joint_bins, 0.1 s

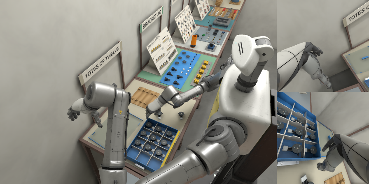R joints 11 38 -49 128 14 -65 11, 478 -118 79, 20 -10 -98, 62 78 5, 30, tips 13 19 134, 17 83 135, 7 47 80, -11 43 72. L joints 55 66 -21 126 67 -102 57, 601 307 490, 0 0 -100, -100 0 0, 104, tips 9 10 133, 25 -112 135, 6 -113 135, -11 -113 131. Torso joints 831. Base. Camera 185 668 1133, 32 -64 -70, -91 -41 -3

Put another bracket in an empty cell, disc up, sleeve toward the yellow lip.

120 138 136 130 129 135 129 73 128 128 128 128 128 128 128 128 128 128 128 128 128 128 128 128 128 128 128 255 128 128 128 128 128 128 128 128 128 128 128 128 128 128 128 128
